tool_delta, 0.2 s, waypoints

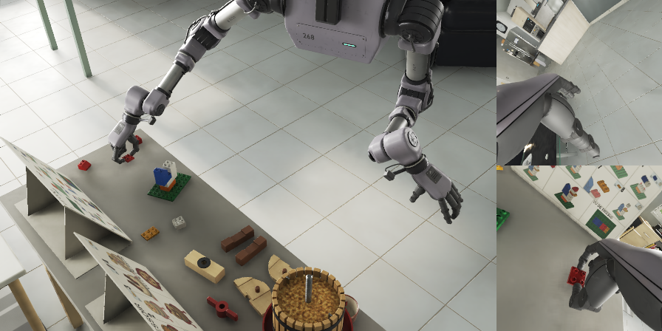R -486 1193 1459, 1 100 2, -74 2 -68, 14, tips 16 26 109, 23 67 109, 5 44 67, -11 40 59, -27 38 54. L 461 1101 1074, 15 98 12, -73 3 69, 96, tips 15 12 123, 26 -105 124, 5 -106 125, -16 -106 122, -40 -102 103. Base. Camera 1212, -3 65 76, 100 5 0

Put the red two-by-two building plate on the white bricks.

R511497476500500511486t500504499i500497499m500500498r500500499l500500499 L500500500
